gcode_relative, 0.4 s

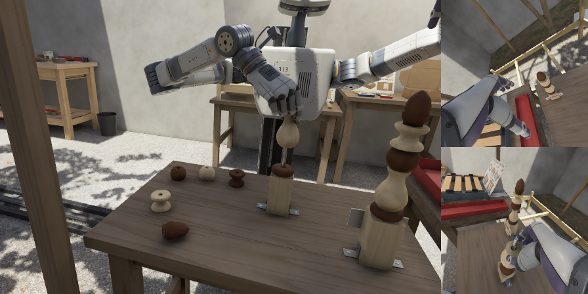R 547 -79 980, -24 38 -90, 82 57 2, 12, tips 15 28 124, 15 65 125, 6 45 63, -10 43 55, -22 42 51. L 588 195 1197, 0 0 -100, -100 0 0, 96, tips 15 12 123, 21 -106 124, 4 -106 125, -13 -107 122, -28 -104 102. Base. Camera 1185 -204 1131, -93 -6 -35, -8 100 4

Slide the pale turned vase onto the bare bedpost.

T1 G91 G1 X0.0 Y0.3 Z-43.8 A0.0 B0.0 C0.0 S0.0
